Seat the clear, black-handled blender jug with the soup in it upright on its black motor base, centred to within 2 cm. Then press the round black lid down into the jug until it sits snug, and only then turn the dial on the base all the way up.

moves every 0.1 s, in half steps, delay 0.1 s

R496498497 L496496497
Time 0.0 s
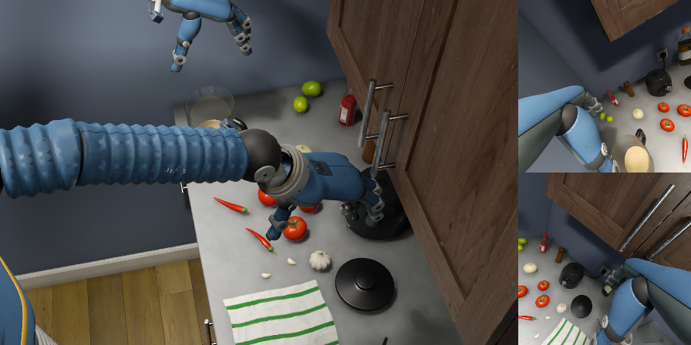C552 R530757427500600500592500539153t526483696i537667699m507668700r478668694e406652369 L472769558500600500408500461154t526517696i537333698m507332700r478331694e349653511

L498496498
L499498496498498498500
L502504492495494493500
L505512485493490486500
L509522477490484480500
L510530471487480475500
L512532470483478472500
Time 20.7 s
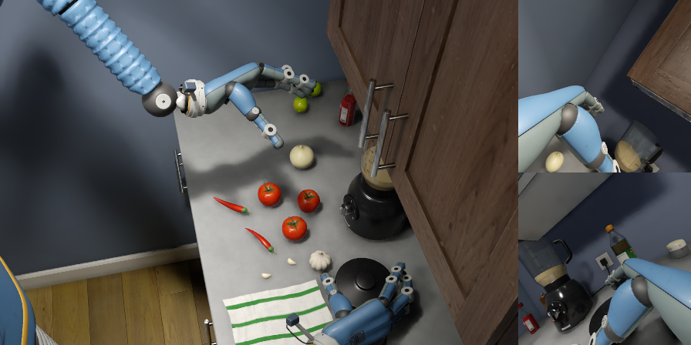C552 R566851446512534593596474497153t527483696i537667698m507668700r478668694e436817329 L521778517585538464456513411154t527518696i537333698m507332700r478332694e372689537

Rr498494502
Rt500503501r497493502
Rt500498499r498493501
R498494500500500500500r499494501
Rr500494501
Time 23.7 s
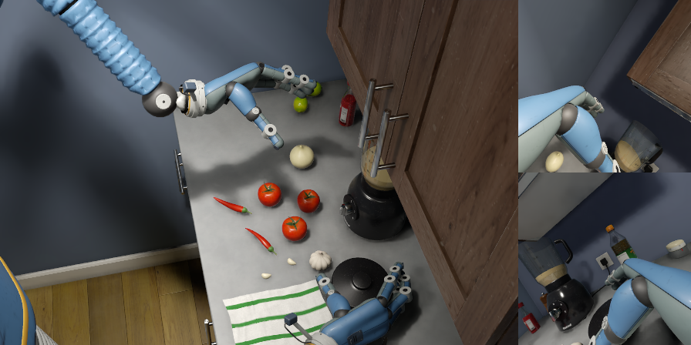C552 R565851446512534593597474497153t528475694i537667698m507668700r477650698e436816326 L521778517585538464456513411154t527518696i537333698m507332700r478332694e372689537

R496494501
hold
hold
Rt500501500r501494501
Rt500504502r500494501
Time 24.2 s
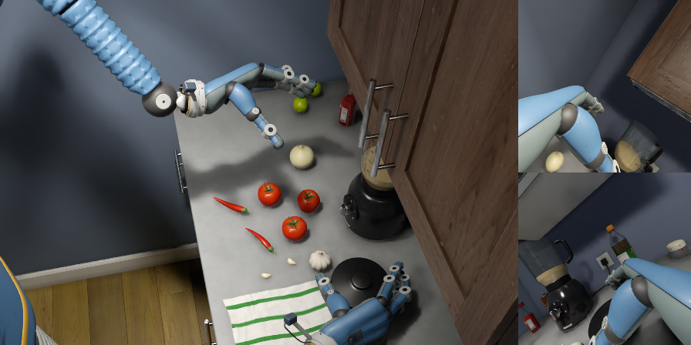C552 R565851446512534593597474497153t528475694i537667698m507668700r477650698e436816326 L521778517585538464456513411154t527518696i537333699m507332700r478332694e372689537

Rt501512504r500493501
Rt501511504r499493500
Rt500514504r499493500
Rt499515504
L496498501
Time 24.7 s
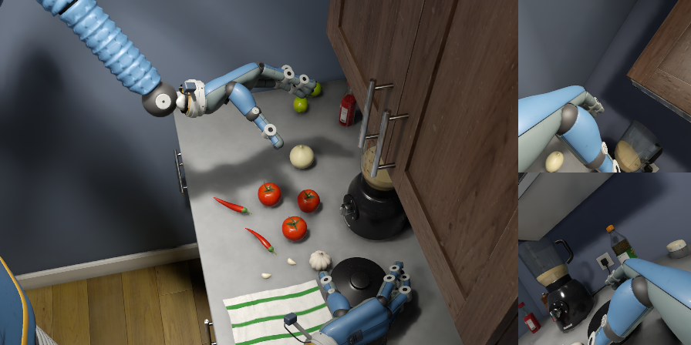C552 R565850446512534593597474497153t531485697i537667698m507668700r476645699e436816326 L521778517585538464456513411154t527518696i537333698m507332700r478332694e372689537

Rt497510502
Rt496507502r500491501
Rr501491501
hold
hold
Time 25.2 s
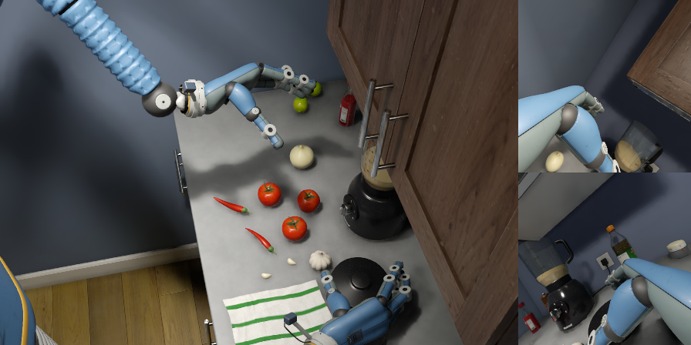C552 R565850446512534593596474497153t531488698i537667698m507668700r475646699e436816326 L521778517585538464456513411154t527518696i537333699m507332700r478332694e372689537

R496490499
R496482499
R496462499
R498442502
R498428502
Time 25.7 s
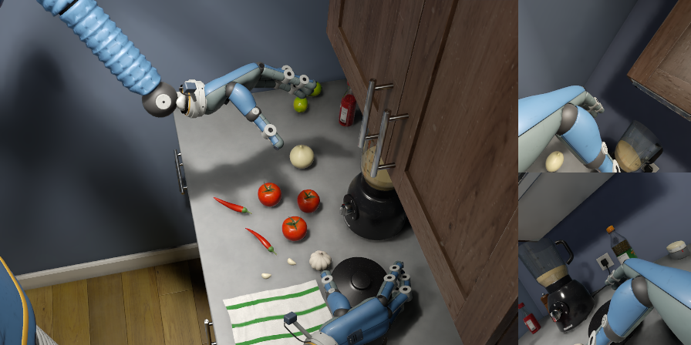C552 R565848446513534593597474496153t529488698i537667698m507668700r475646699e437814323 L521779517585538464456513411154t527518696i537333698m507332700r478332694e372689537

R496428501
R496442501
R496460499
hold
hold
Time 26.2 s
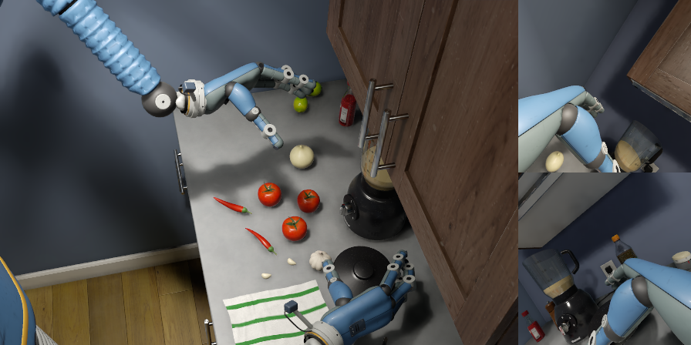C552 R565836446513534593597474496153t529488698i537667698m507668700r475646699e440807317 L521778517585538464456513411154t527518696i537333698m507332700r478332694e372689537

R495492503
hold
R496494501
R496494501
R496488501
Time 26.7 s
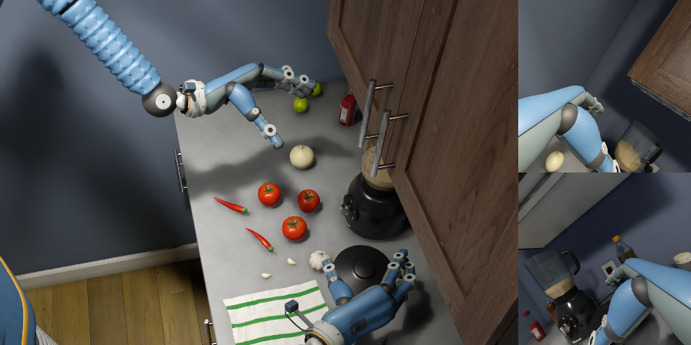C552 R565836446512534593597474497153t529488698i537667698m507668700r475646699e440807317 L521778517585538464456513411154t527518696i537333698m507332700r478332694e372689537

R495480505
R490456510502498498500
R484432519502496498500
R481404525502496498500
R478386528502494498500
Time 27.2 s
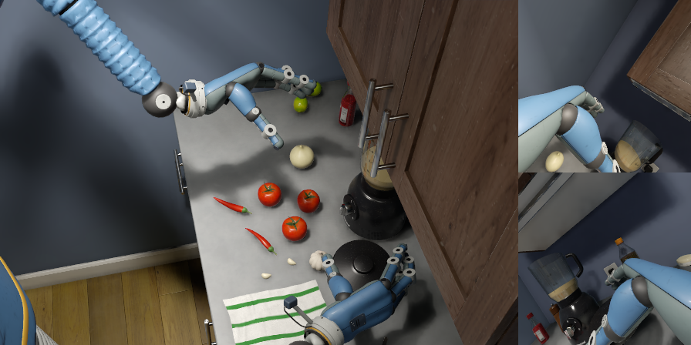C552 R563828448511532594596474497153t529488698i537667698m507668700r475646699e443802315 L521778517585538464456513411154t527518696i537333698m507332700r478332694e372689537

R475374532504492499500
R475372534504492499500
R475372534504492499500
R475372536504492499500
R475372534505492497500
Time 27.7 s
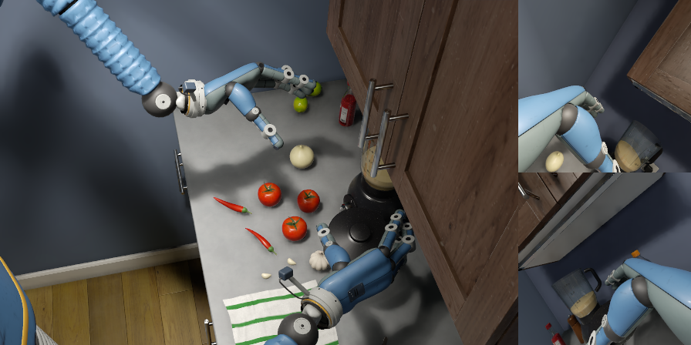C552 R559805455508529595596473500153t529488698i537667698m507668700r475646699e448788310 L521778517585538464456513411154t527518696i537333699m507332700r478332694e372689537

R475372534505492497500
R477374534505492497500
R481376535504494499500
R492384539
R506396544502496498500
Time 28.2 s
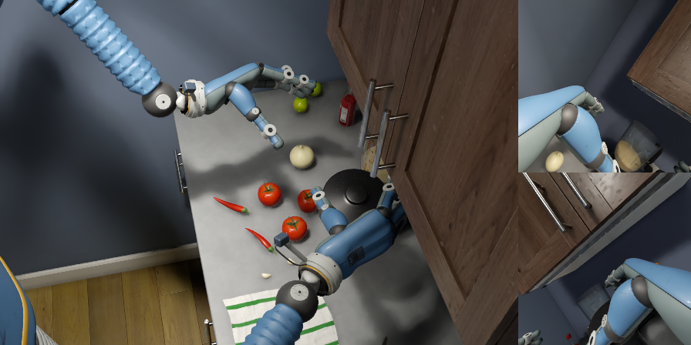C552 R554776463504525597596472503153t529488698i537667698m507668700r475646699e455766310 L521778517585538464456513411154t527518696i537333698m507332700r478332694e372689537

R518414551
R530436555
R539456561
R544474566498502500500
R546486568496504499500
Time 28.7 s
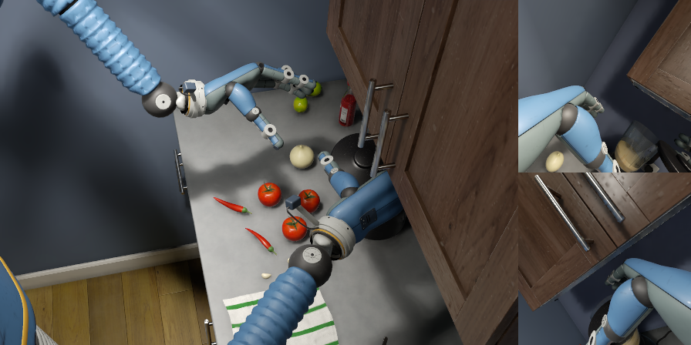C552 R560761475501525597596472506153t529488698i537667698m507668700r475646699e460754324 L521779517585538464457513411154t527518696i537333699m507332700r478332694e372689537

R547490569496504499500
R546494568494504499500
R544494566494504499500
R542496564490506500500
R539494561490506500500
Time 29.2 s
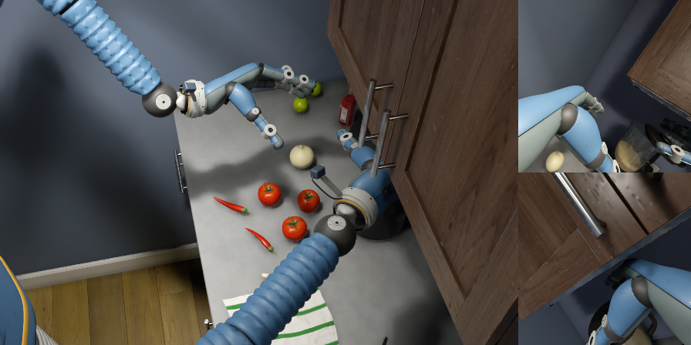C552 R571760489500528596596472508153t529488698i537667698m507668700r475646699e463749347 L521779517585538464457513411154t527518696i537333698m507332700r478332694e372689537

R534492554490506500500
R526494546490506498500
R516496530
R507496518
hold
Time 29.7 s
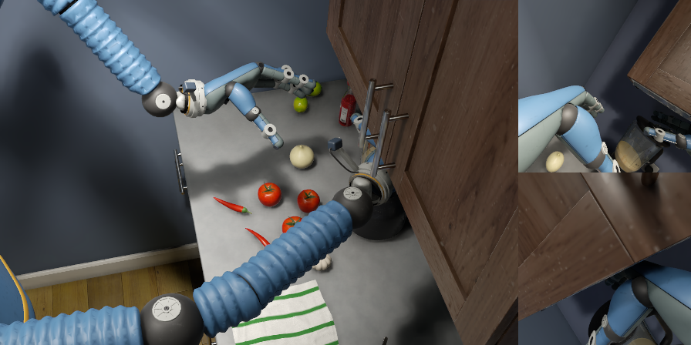C552 R579759500501534594596473509153t529488698i537667698m507668700r475646699e461744365 L521779518585538464457513411154t527518696i537333698m507332700r478332694e372689537

R496500499498504500500
hold
hold
hold
R493498496
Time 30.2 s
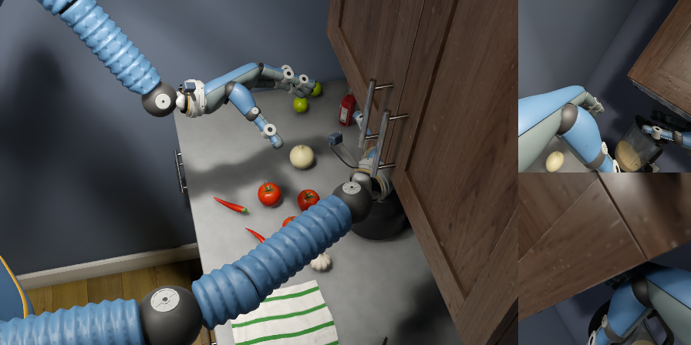C552 R580760501502535594596473508153t529488698i537667698m507668700r475646699e461743366 L521778517585538464456513411154t527518696i537333698m507332700r478332694e371689537

R493500496500500502500
R493504496499500504500
R493506496501500504500
R493508496
R493510496500500502500
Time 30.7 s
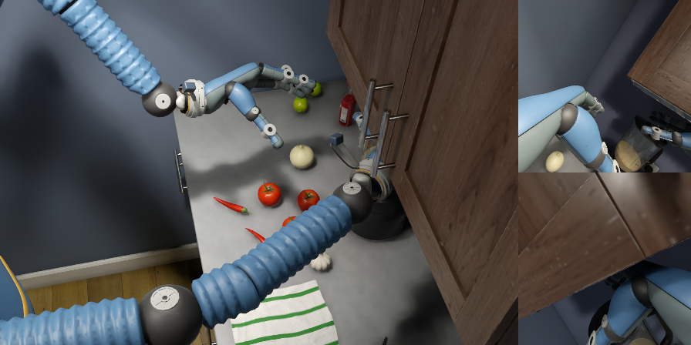C552 R580761501502534594596475508153t529488698i537667698m507668700r475646699e461744366 L521778517585538464456513411154t527518696i537333698m507332700r478332694e372689537

R493508496
R492506498
R490504498
hold
hold
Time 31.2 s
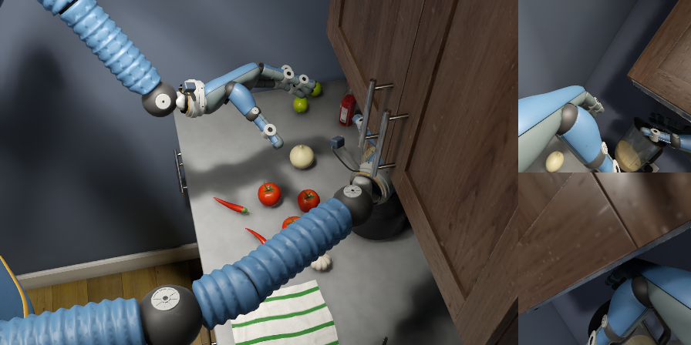C552 R580763500501534594597475508153t530488698i537667698m507668700r475646699e461744367 L521778517585538464456513411154t527518696i537333698m507332700r478332694e372689537

R492502498
hold
hold
hold
Rt496487495i501503499r500506499
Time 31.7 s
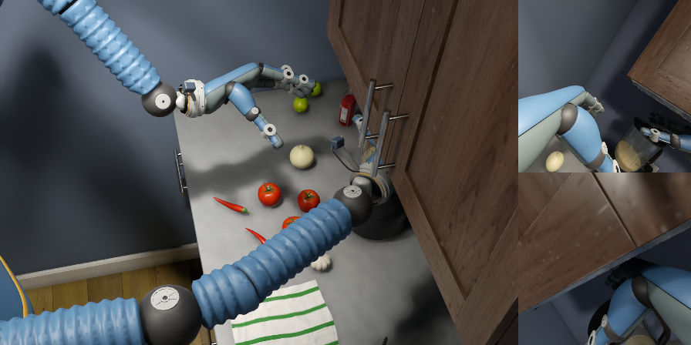C552 R580763500501535594597475508153t530488698i537667698m507668700r476646699e461745367 L521778517585538464456513411154t527518696i537333698m507332700r478332694e372689537

Ri501494502r499506499
Rt496486495i503494502r499506499
Rt497488496r500506499
Rt498494498i503494502r501507499
Rt498494498i501494502r502507499
